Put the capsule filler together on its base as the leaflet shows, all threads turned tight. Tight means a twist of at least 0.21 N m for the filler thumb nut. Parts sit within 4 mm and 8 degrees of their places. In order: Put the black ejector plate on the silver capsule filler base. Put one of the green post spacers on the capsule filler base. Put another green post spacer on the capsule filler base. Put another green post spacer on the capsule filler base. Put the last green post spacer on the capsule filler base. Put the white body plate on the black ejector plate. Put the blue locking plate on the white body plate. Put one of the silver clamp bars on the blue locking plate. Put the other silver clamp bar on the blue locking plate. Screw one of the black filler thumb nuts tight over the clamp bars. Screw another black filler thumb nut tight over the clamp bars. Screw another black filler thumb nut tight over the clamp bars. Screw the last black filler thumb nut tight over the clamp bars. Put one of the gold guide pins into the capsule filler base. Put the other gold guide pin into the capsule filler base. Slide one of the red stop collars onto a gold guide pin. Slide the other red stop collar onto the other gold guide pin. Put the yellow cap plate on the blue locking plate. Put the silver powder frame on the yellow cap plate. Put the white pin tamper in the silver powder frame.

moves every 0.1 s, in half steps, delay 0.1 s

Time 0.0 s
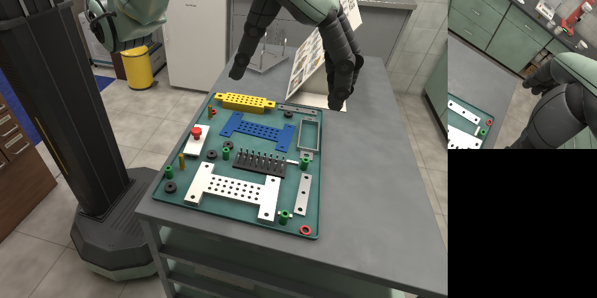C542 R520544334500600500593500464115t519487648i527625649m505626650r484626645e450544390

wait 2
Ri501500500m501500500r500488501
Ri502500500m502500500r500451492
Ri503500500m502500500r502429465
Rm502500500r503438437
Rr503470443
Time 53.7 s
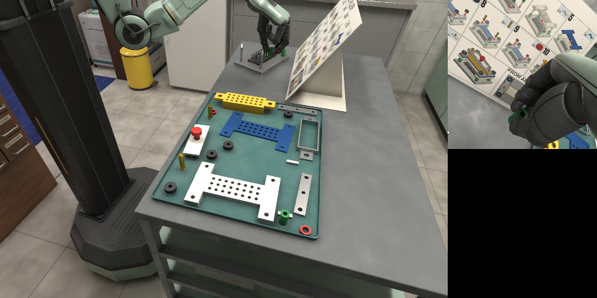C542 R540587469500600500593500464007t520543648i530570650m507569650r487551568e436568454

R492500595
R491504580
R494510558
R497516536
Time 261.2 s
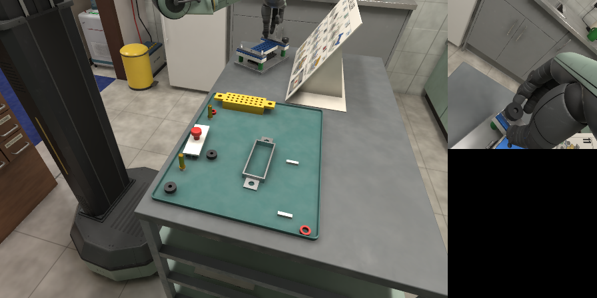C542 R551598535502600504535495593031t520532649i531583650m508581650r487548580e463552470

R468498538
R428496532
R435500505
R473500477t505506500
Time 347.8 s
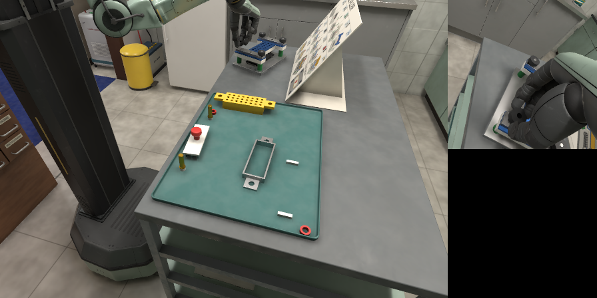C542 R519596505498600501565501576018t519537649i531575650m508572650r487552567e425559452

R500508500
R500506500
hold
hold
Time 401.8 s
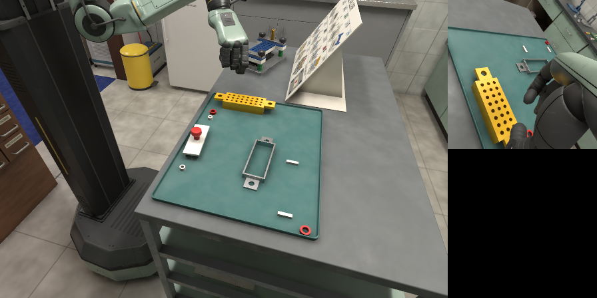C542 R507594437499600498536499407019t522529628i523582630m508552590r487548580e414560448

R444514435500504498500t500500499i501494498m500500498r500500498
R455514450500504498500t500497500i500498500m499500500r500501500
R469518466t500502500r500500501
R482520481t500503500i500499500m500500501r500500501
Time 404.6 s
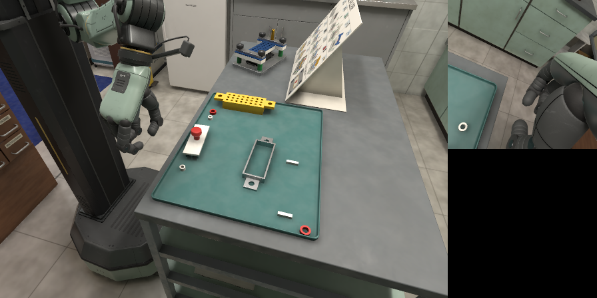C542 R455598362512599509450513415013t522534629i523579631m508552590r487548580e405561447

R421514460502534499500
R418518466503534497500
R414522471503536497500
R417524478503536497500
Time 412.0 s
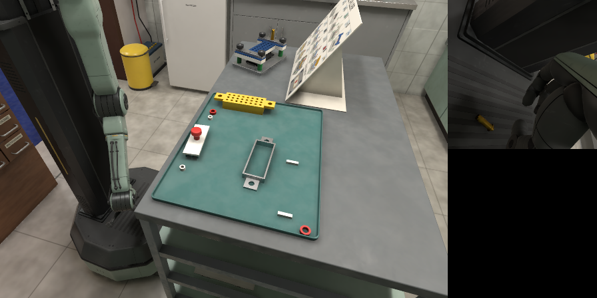C542 R406750429528593525434500575013t522534629i523579631m508552590r487548580e405630450

R500538500e500540502
R500532500e498540508
R500524500e499538512
R500518500e498526508
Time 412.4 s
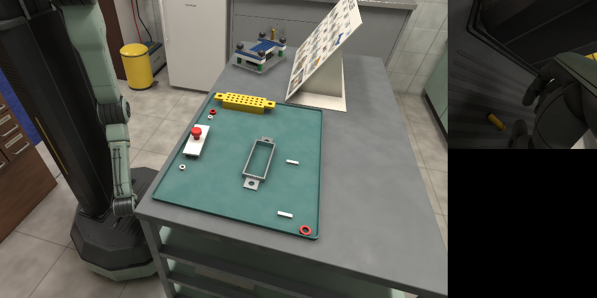C542 R406757429528593525434500575013t522534629i523579631m508552590r487548580e405638451

R500510500e500512500
hold
hold
R502500507505502495500t500501500i500499500
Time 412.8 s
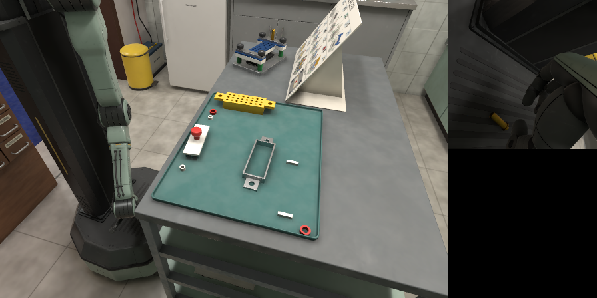C542 R406759429528593525434500575013t522534629i523579631m508552590r487548580e405642452

R505498512509502490500t500503499i500497499m500500499r500500499
R506496516512500486500t500502500i500499500m501500500r500499500
R508496518514498485500t500502499i500498499m500500499r500500499
R506496516512500486500t500504499i500496499m500500497r500500497
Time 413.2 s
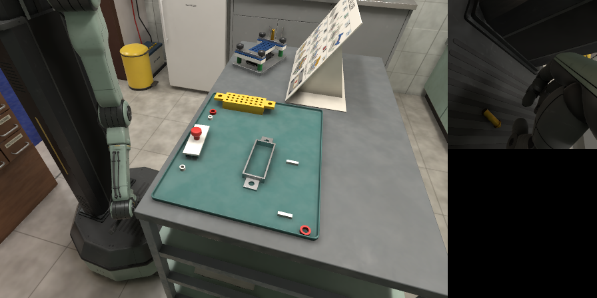C542 R408758432536588531434500575010t522536629i523578630m508552589r487548579e405642451

R503496511509500490500t500506498i501494498m500500496
R502498507t500499501i500501501m500500501r500500501
hold
hold
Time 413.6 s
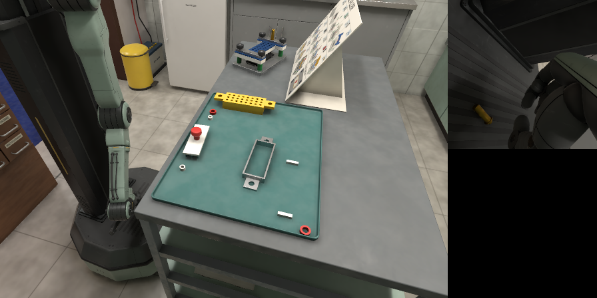C542 R409757434541584536434500575006t522539628i524575630m508552587r487548578e405642449

Rt500498500
R500502500
R500510500e500510498
R500526500e500528500
R500540500e500540498
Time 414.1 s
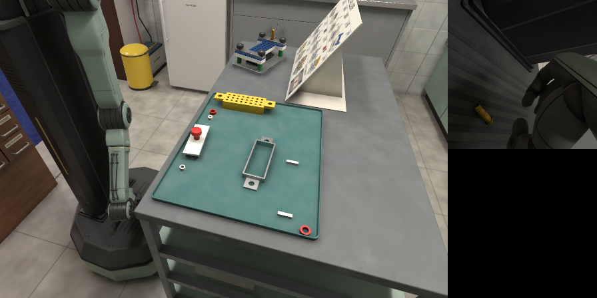C542 R409758434541584536434500575010t522536629i524577631m508552589r487548579e405643449

R500548500e500542492
R500546500e500540490
R500538500e500538498
R500524498e499536512
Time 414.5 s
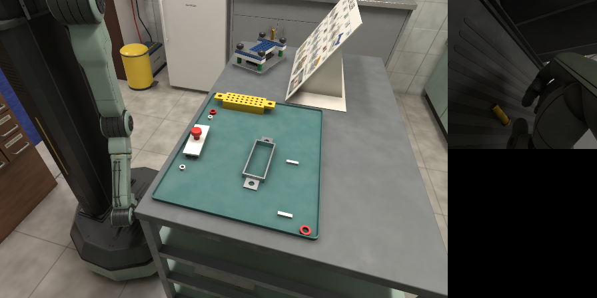C542 R409768434541584536434500575010t522536629i524577631m508552589r487548579e406651447

hold
hold
hold
hold
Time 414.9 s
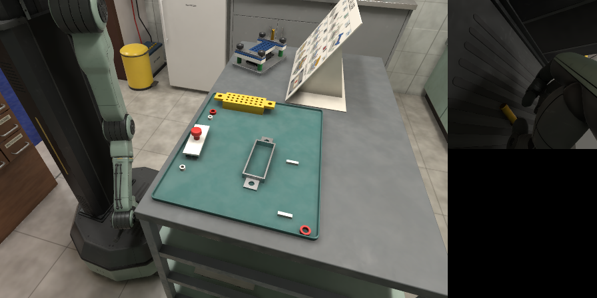C542 R409771434541584536434500575010t522536629i524577631m508552589r487548579e405656449

hold
R500510500
R500520500
R500520500
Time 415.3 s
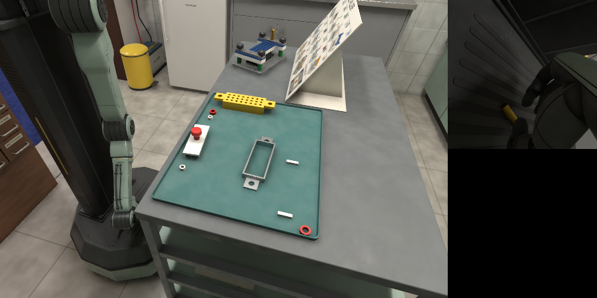C542 R409772434541584536434500575010t522536629i524577631m508552589r487548579e405656448

R499514498
R500508500
hold
R500500500
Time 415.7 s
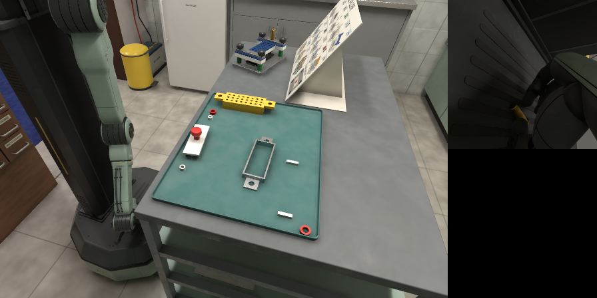C542 R409775434541584536434500575010t522536629i524577631m508552589r487548579e406656444

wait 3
R500502500
R500504500
Re500506500
hold
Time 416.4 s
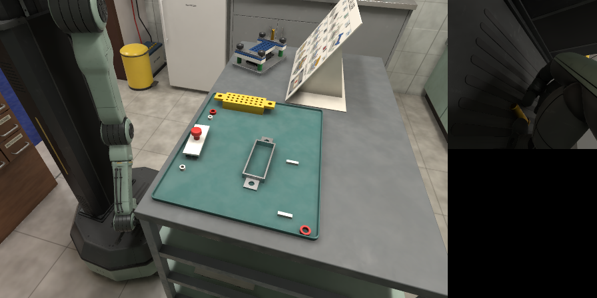C542 R409776434541584536434500575010t522536629i524577631m508552589r487548579e406656443

hold
R500500500
hold
hold
R500502500503500503500t500502500i500498500
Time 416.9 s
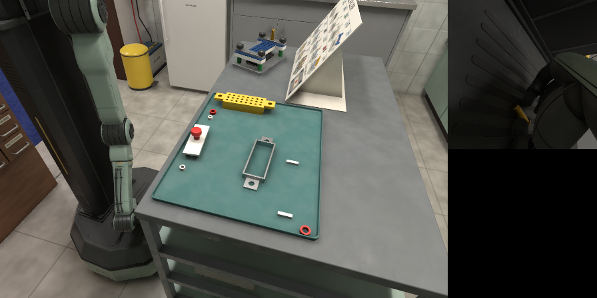C542 R409776434541584536434500575010t522536629i524577631m508552589r487548579e406656444

R500502500507500506500t500501500i500499500
Rt501505498i501495498m500500499r500500499
Rt499500500i500498500m500500501r500500501
R500500500502500500500t500501500i500499500
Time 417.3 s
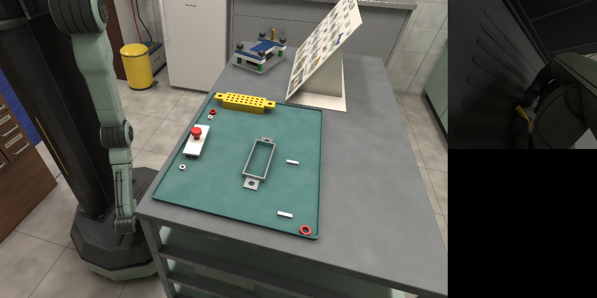C542 R409776434539584538434496575006t523538628i524575630m508552589r487548579e406656440

Rt500504498i500495498m500500499r500500499
Rt500499500i500499500m500501500r500500499
Rt500499500m499500500r500500499
Rt501504499i501496499m500500499r500500499
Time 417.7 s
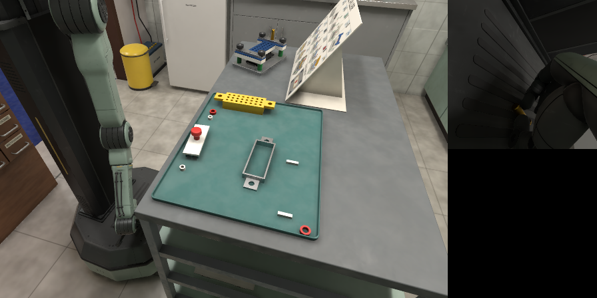C542 R409776434538584539434495575004t522540627i524572629m508553589r487548579e406656439

Rt500500501i500501501m500500501r500500501
Rt500500501i500499500m501500500
Rt499499502m500500501
Rt499504501i500496501
Rt500505500
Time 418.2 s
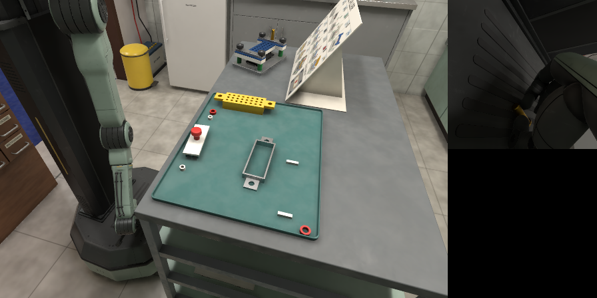C542 R409776434539584539434495575004t522540628i524572630m508553589r487548580e406656439

Rt500505500i500495500
Rt500499500i500497500
Rt501501499i501497498r500500499
Rt501504497i501495497m500500497r500500497
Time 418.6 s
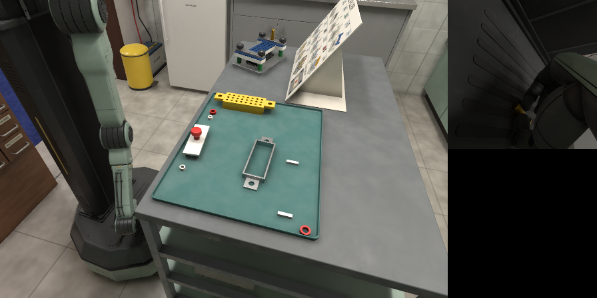C542 R409776434538584539434495575000t522543629i524569631m508552589r487548580e406656439

Rt501507496i501494496m500500496r500500496
Rt501507497
Rt501508497m500500496r500500497
Rm500500496r500500497
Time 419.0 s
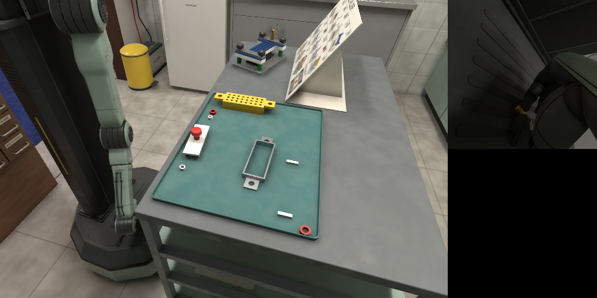C542 R409776434538584539434495575000t522542629i524568631m508553586r487548576e406656439

Rm500500496r500500497
Ri501493497m500500496r500501497
R500498500m500500496r500501497
R500494500
